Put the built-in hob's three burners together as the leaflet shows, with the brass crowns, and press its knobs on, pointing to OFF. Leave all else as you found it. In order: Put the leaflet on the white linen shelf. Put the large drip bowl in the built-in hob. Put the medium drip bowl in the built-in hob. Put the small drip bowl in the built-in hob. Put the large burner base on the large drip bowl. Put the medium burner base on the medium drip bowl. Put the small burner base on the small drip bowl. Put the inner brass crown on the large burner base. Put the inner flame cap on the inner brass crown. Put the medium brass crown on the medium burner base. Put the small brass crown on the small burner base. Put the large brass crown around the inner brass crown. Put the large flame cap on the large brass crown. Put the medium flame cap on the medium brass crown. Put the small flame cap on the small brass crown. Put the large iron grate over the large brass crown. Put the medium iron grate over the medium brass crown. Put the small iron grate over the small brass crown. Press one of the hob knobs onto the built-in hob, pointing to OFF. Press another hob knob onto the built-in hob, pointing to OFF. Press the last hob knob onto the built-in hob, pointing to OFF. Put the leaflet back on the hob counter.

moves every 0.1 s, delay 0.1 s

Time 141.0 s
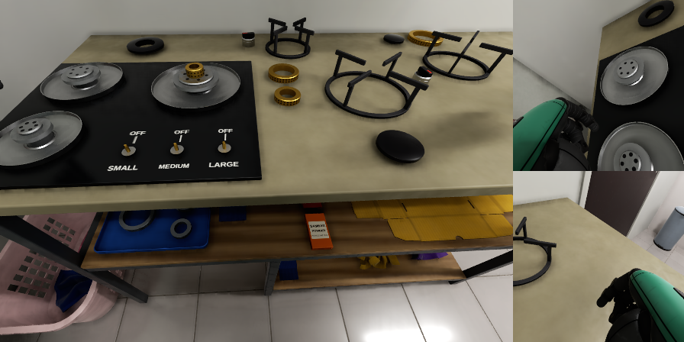C550 R634547342487594531591499542035t515512625i515581625m506544574r490540565l478539560e626527234 L402548324500600499550499414046t515496624i515411625m506456574r490460566l478460559e373528234

B502486441
B502486443
B501489452
B501492468
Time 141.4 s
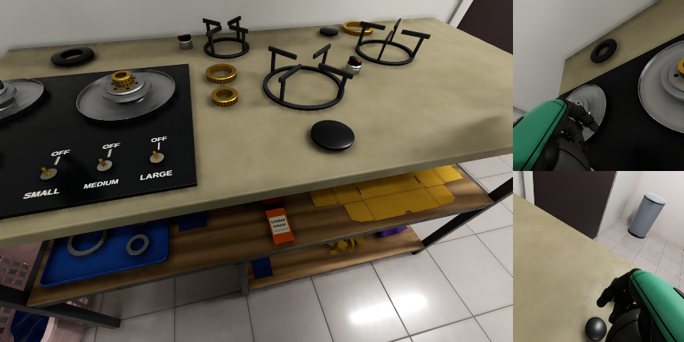C550 R634548342486594531591500542035t515512625i515581625m506544574r490540565l478539560e625527233 L402548324499600498550499414046t515496624i515411625m506456574r490460566l478460559e372528234

hold
hold
hold
hold
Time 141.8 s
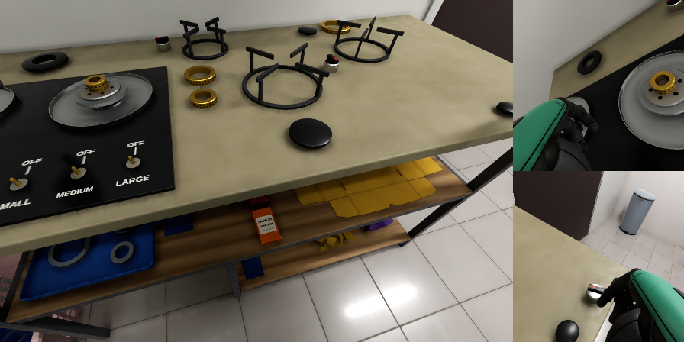C550 R634548342486594531591499543035t515512625i515581625m506544574r490540565l478539560e626527234 L402548324499600498550499414046t515496624i515411625m506456574r490460566l478460559e373528234

hold
hold
hold
hold
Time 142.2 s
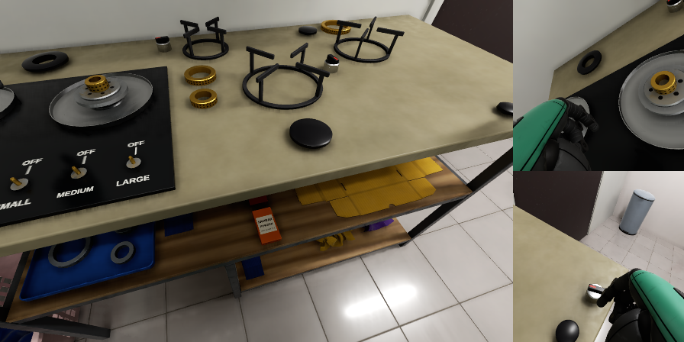C550 R634548342486594531591499542035t515512625i515581625m506544574r490540565l478539560e625527234 L402548324499600498550499414046t515496624i515411625m506456574r490460566l478460559e372528234

R499507504
R498515508
R496524513
R495529515501501500500
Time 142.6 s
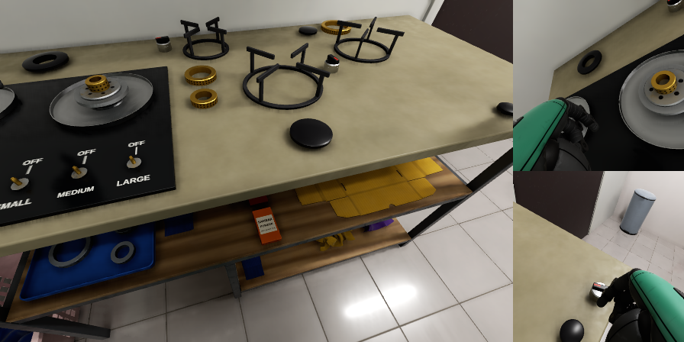C550 R634554345486594531591499542035t515512625i515581625m506544574r490540565l478539560e625528236 L402548324499600498550499414046t515496624i515411625m506456574r490460566l478460559e372528234

R496531513
R498530507t500503500i500497500
R499526503t500505500i500495500
R500519500
